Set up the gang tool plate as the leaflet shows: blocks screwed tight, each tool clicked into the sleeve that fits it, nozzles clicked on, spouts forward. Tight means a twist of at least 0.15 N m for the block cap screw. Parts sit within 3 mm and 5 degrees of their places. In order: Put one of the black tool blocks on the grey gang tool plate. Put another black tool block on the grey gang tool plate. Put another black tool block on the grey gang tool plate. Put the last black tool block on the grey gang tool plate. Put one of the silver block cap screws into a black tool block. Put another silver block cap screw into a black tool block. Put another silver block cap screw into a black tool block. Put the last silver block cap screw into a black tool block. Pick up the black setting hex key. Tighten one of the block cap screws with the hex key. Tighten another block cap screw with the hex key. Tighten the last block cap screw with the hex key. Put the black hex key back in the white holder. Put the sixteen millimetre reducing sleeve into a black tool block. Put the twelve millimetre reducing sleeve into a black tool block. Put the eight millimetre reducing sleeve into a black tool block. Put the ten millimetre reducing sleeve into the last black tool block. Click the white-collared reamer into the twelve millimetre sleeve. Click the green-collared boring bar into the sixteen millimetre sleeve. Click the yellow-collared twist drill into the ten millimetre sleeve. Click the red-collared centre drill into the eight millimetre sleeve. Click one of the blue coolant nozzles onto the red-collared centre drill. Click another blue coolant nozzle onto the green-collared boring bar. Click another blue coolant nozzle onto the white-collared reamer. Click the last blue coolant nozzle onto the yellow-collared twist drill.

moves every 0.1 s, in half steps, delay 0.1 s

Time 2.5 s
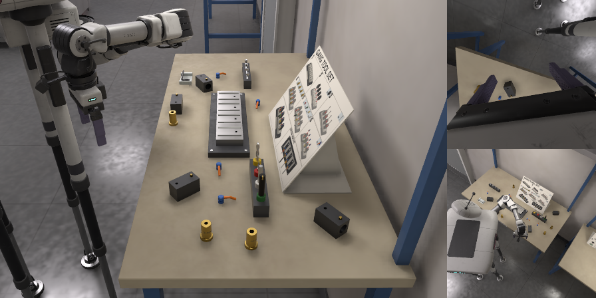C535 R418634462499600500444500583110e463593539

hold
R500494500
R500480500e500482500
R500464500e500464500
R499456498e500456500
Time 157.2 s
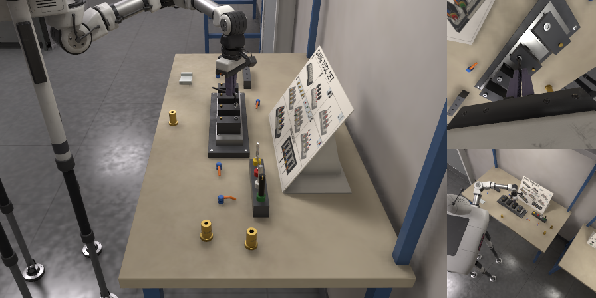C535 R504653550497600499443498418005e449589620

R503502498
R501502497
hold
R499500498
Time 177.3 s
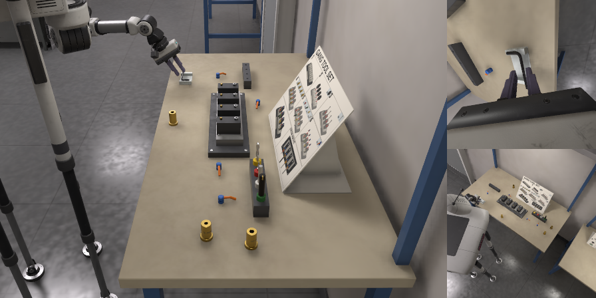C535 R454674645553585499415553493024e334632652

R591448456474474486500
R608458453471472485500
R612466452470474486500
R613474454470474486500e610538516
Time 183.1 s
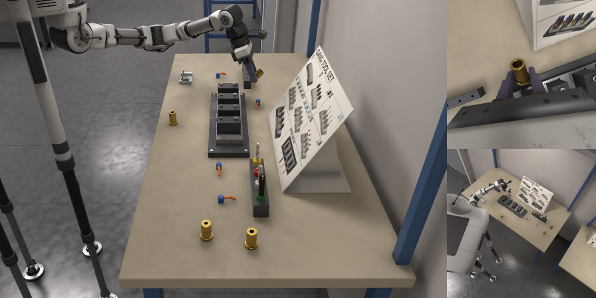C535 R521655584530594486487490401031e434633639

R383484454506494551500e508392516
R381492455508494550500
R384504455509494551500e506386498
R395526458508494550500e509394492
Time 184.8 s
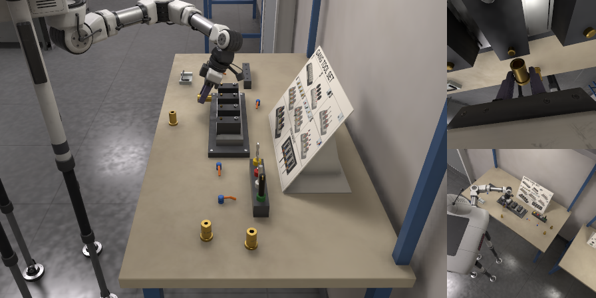C535 R479668567457590500501500400031e443608633

R517510496501500497500
R513506499
R510502501
R510500501
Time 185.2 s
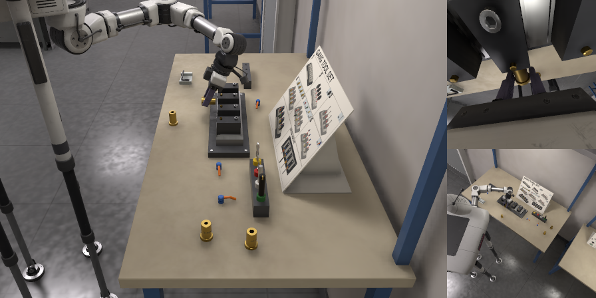C535 R483670567458591500501500400031e445608631

R509500499
R507500500
R507498500
hold
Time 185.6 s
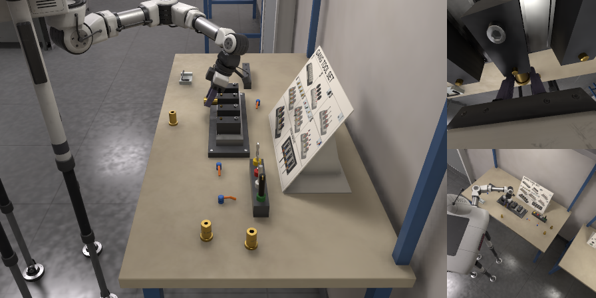C535 R484670567458591500501500400031e446608630

hold
R500500500
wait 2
R503498501
hold
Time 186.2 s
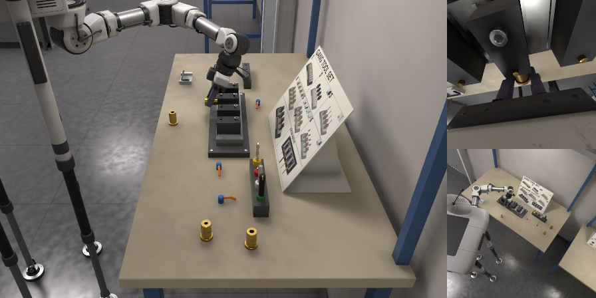C535 R485670567459591500501500400031e446608630

R507498500
R510500501500500496500
R510498501499500484500
R510496501501498471500
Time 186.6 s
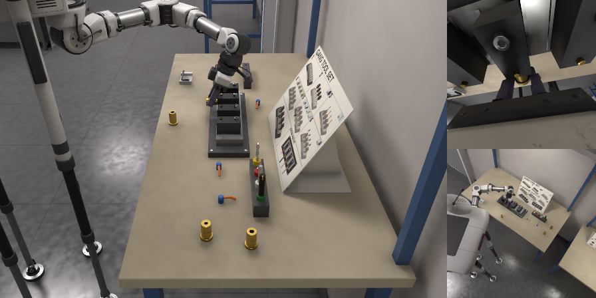C535 R486670567461592500501500400031e445608631

R510496501502498466500
R510498501501500464500
R510496501499500465500
R509494499500500469500
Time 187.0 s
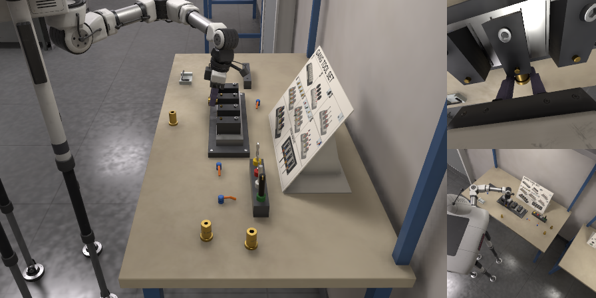C535 R489670567486599500501500400031e439604637

R504496500500500478500
R503498501500500486500
hold
hold
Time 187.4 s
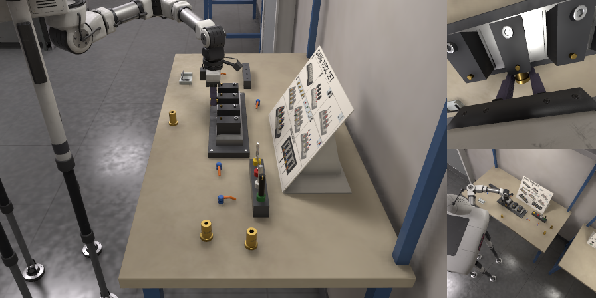C535 R490669567500600500501500400031e436603640

R502500499500500500513
hold
hold
hold
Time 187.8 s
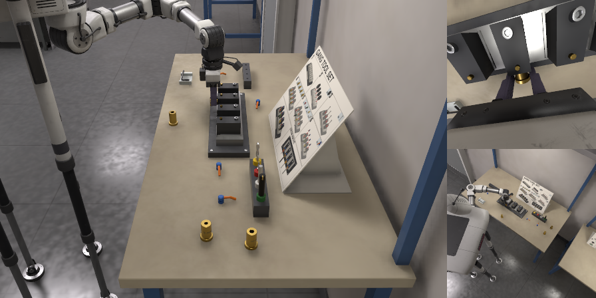C535 R490669567501600500502500400044e437603640

hold
hold
R494500502
R488500500
R483500499
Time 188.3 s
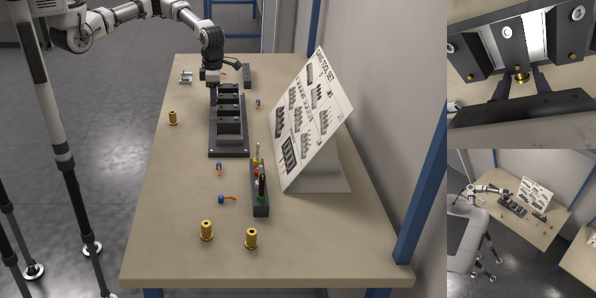C535 R489669567501600500501500400044e436603640

R478500500
R473502496
R472504489
R482506479
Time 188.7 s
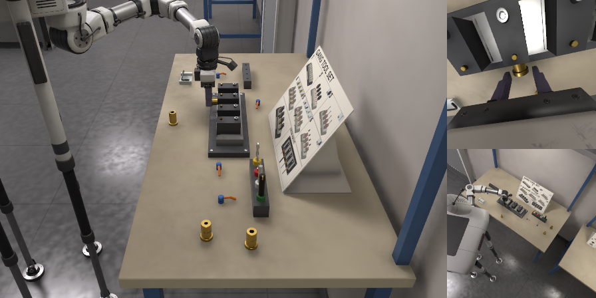C535 R484670566501600500502500400044e434603642

R495508470
R509510473
R520508483
R525502491
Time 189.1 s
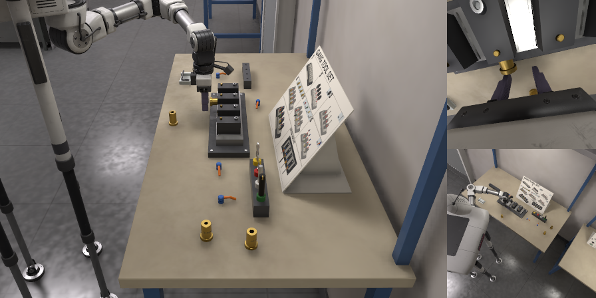C535 R484671561501600500501500400044e439603638

R525500498
R521500499
R514500500
R507500500
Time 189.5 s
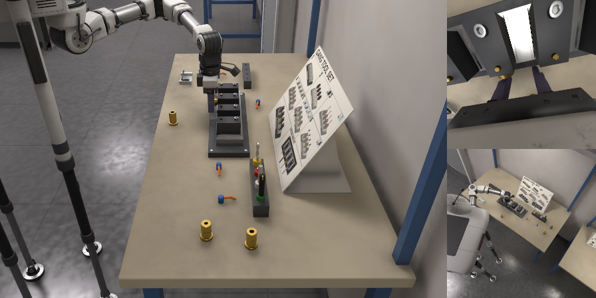C535 R489671560500600500501500400044e440604636

hold
hold
R497494502
R489486502
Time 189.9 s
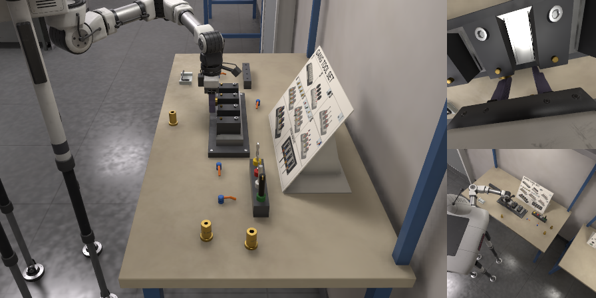C535 R488671560500600500502500400044e440603636

R486464500
R490446499500502500510
R492450498493510497500
R486462497484518494500
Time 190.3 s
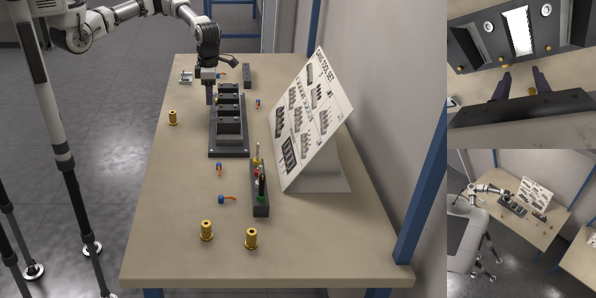C535 R486662560501600498498498400044e438599638

R473474498475532490500e452534547
R460484500467542485500
R451496501464546480500
R449502502463546476500
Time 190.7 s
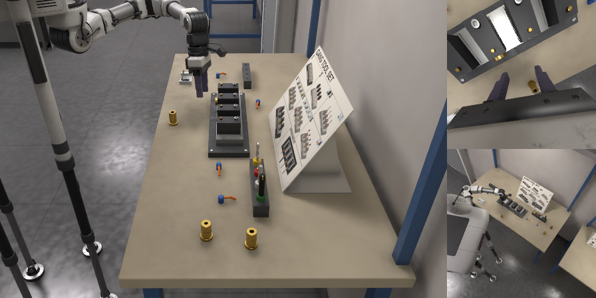C535 R478658560508596474469478408054e424610650

R451506501463546471500
R450512499466544469500
R451514501469542465500
R451516501466542462500
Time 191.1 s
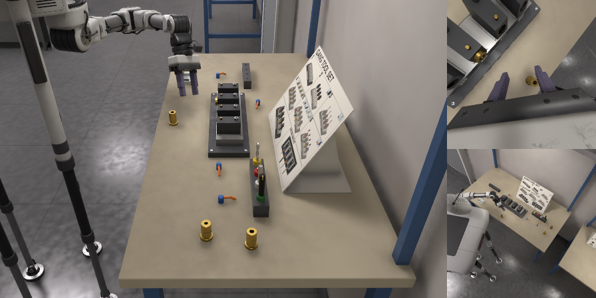C535 R467660560516583446435468431054e400631659

R453518501467540459500
R456520502470536457500
R461522501472532456500
R465524501475526457500e390596442
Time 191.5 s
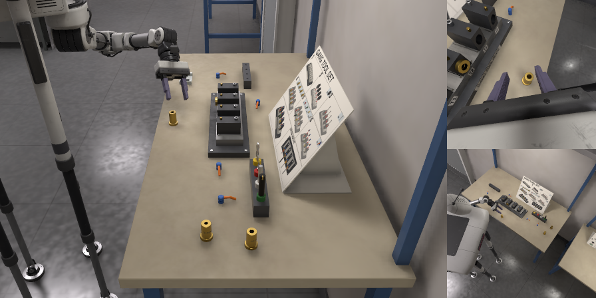C535 R457664561522561423411480459054e372654654

R474524500478520462500
R483520499483516470500
R493516500490512480500
R497512499494506487500
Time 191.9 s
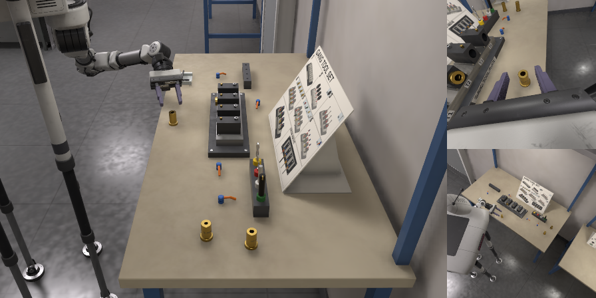C535 R453669561525544413404498472054e358667644

hold
hold
hold
hold
hold
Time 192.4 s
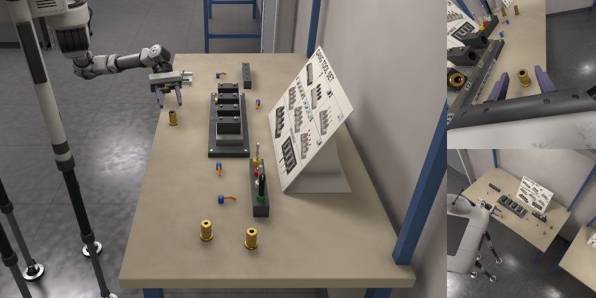C535 R453670561525542413404500472054e357668642

R503516493500502500500
R506534487
R506548484
R505552482e498520482
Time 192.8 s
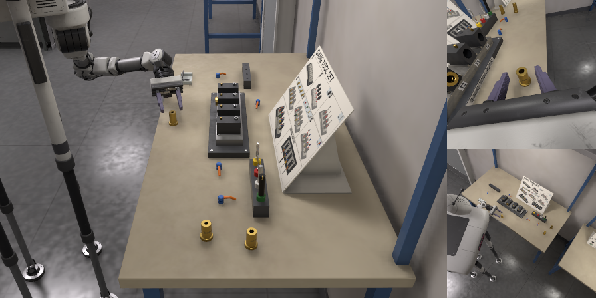C535 R454676558524542413404500473054e357670641

R505544485
R504530491
R502516496
hold
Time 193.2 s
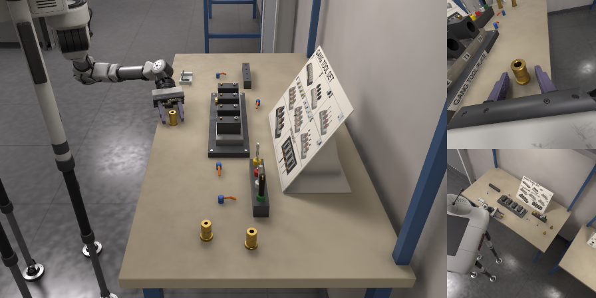C535 R455683556524542413404500473054e357673639

hold
R500500500500500500460
R500500500500500500460
R500500500500500500460
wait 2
R500498500500500500460
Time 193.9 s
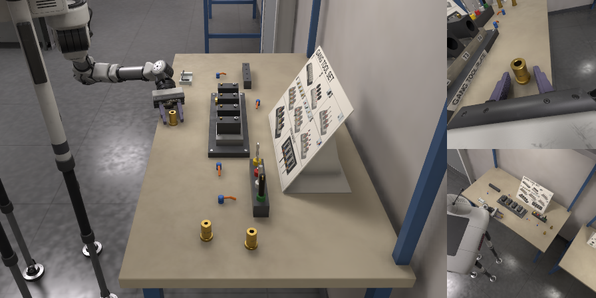C535 R455683556524542413404500473034e357673639

hold
hold
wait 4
R500486500
R500474500501498502500
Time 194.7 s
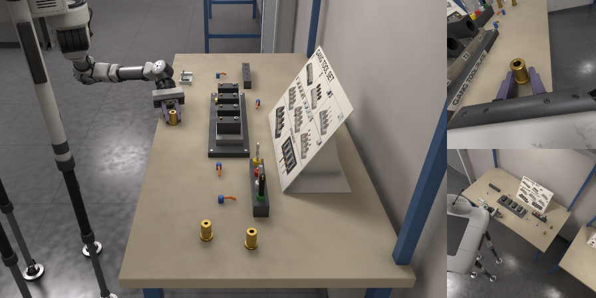C535 R455683556524542413404500473031e357672639

R501468497507496515500
R505466492514494529500
R511466484520488542500
R517466475523484552500e624444547
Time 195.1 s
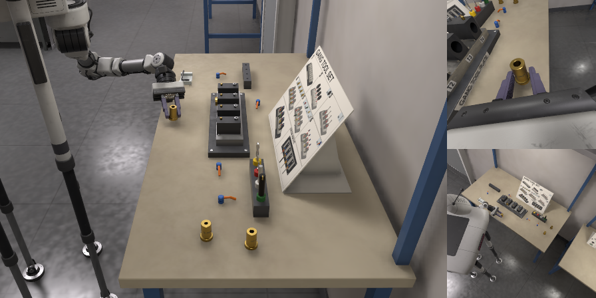C535 R456676555520553417406487469031e370665648

R521470470527482554500
R525474465529478553500
R527476464531474549500
R527478464532474546500
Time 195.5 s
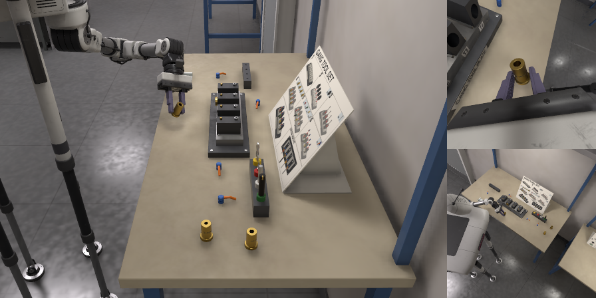C535 R460669548505574433422461451031e404648652

R529480463533472545500
R529482463535470544500
R530482462536470541500
R530484462539470539500
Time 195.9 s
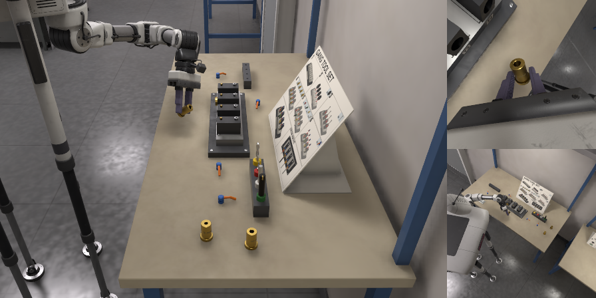C535 R467665539489589455450456425031e433629641

R533488462542468537500
R534492464543468534500
R533498467543470530500
R531502471539472525500
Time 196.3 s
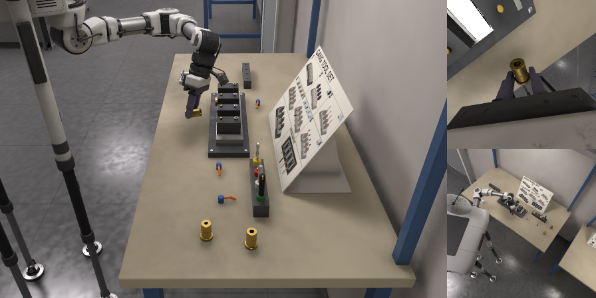C535 R474663531471594480481474405031e452614621

R525508477533476519500
R519514485529482515500
R513514494520488509500
R507510500510494505500
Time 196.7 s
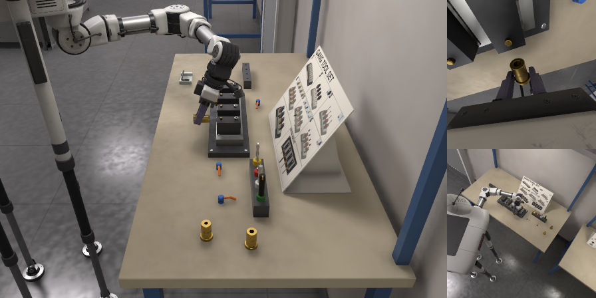C535 R479665526460591497499496400031e459610607

R501506502504498502500
hold
R500498500500500500500
hold
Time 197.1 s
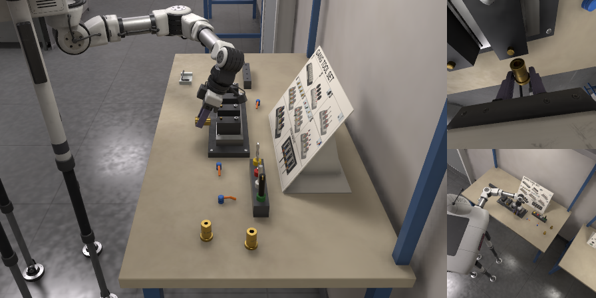C535 R479666527458591499501500400031e459610606

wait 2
R507506500501500502500
R512514500
R513516499
R513514499
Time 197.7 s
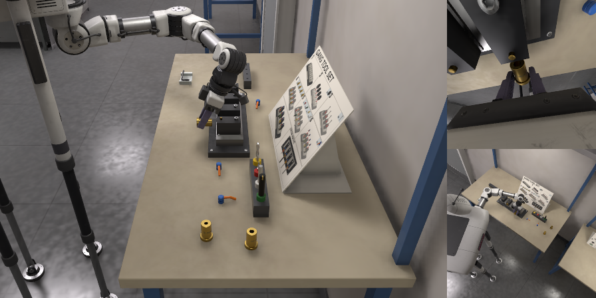C535 R481668527457590500501500400031e460612604

R510508501499500503500
R510502501
R509500499500500500500
R507500500
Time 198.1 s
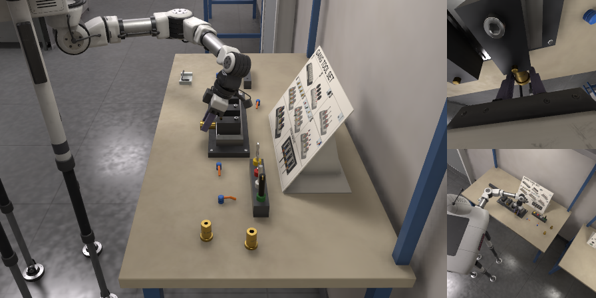C535 R483670526456590499501500400031e461612603

R507498500
R507498500
hold
hold
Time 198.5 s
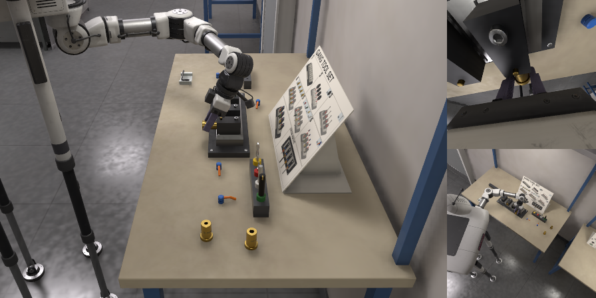C535 R485670526457590500501500400031e461612602

hold
R503498501
R506500501
R507500500499500498500
R509498499501500494500
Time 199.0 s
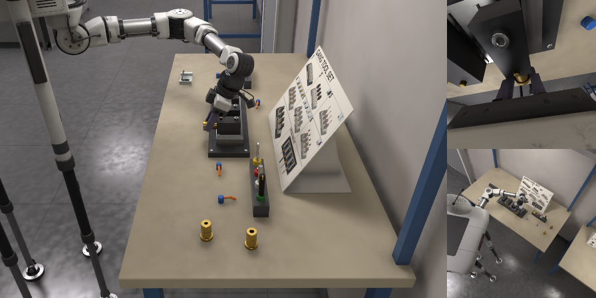C535 R486670527457590500501500400031e461612602

R510498501501500483500
R510498501499500472500e492488524
R510496501500500467500
R512496500501500464500
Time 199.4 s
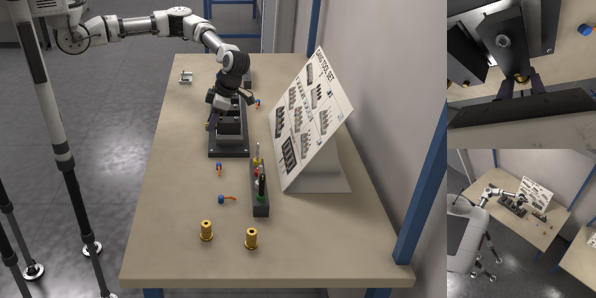C535 R488670527471596499501500400031e459609606

R509496499502500466500
R507494500500500469500
R506496501499500477500
R504498500500500486500
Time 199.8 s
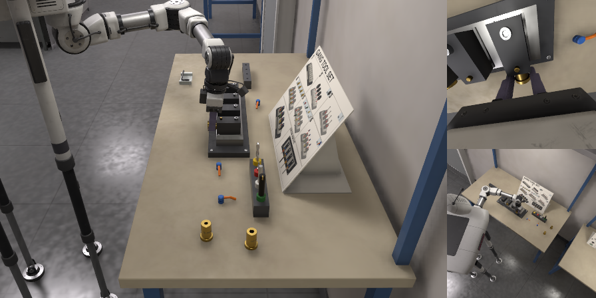C535 R490669527495600500501500400032e458605610

hold
hold
R500498500500500500513
hold
hold
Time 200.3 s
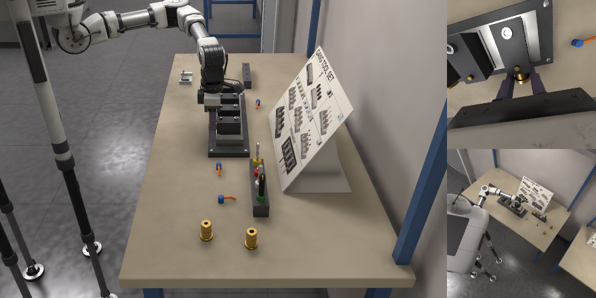C535 R490669527499600500501500400031e457604610

hold
hold
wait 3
R496500500
R488500500
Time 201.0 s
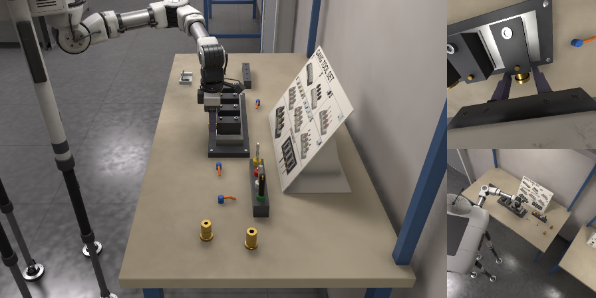C535 R490669527499600500501500400044e457604610

R484500501
R478500500
R473502496
R472504489
